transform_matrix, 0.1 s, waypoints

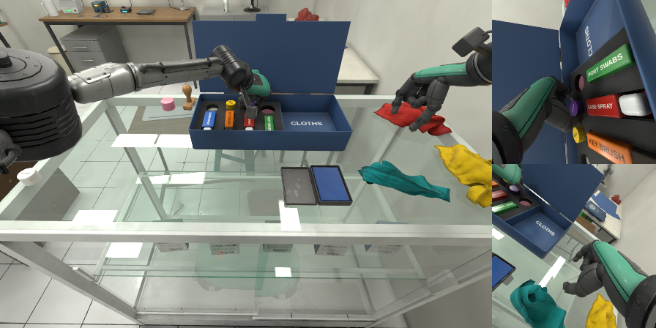R 515 -354 133, -2 14 -99, 99 13 0, 33, tips 15 14 125, 15 80 125, 7 43 74, -10 40 66, -21 39 59. L 694 -14 57, 50 25 -83, -46 89 -1, 18, tips 15 -23 124, 15 -67 126, 7 -45 63, -10 -43 56, -22 -42 51. Base. Head 0 44. Camera 94 0 413, 70 0 -71, 0 -100 0
right matrix: -0.127 0.992 -0.022 0.515 0.982 0.129 0.137 -0.354 0.139 -0.004 -0.990 0.133; gripper: 0.033; thumb: 0.015 0.014 0.125; index: 0.015 0.080 0.125; middle: 0.007 0.043 0.074; ring: -0.010 0.040 0.066; little: -0.021 0.039 0.059
left matrix: -0.734 -0.459 0.500 0.694 -0.386 0.888 0.250 -0.014 -0.559 -0.009 -0.829 0.057; gripper: 0.018; thumb: 0.015 -0.023 0.124; index: 0.015 -0.067 0.126; middle: 0.007 -0.045 0.063; ring: -0.010 -0.043 0.056; little: -0.022 -0.042 0.051
base: 0.000 0.000 0.000
head: -0.002 0.768

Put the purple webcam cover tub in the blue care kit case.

right matrix: -0.127 0.992 -0.022 0.515 0.982 0.129 0.137 -0.354 0.139 -0.005 -0.990 0.133; middle: 0.007 0.043 0.075; little: -0.020 0.039 0.059
left matrix: -0.742 -0.460 0.489 0.694 -0.386 0.888 0.249 -0.013 -0.548 -0.004 -0.836 0.055; gripper: 0.019; thumb: 0.015 -0.022 0.124; index: 0.015 -0.068 0.126; ring: -0.010 -0.042 0.056; little: -0.021 -0.041 0.051
head: -0.001 0.761
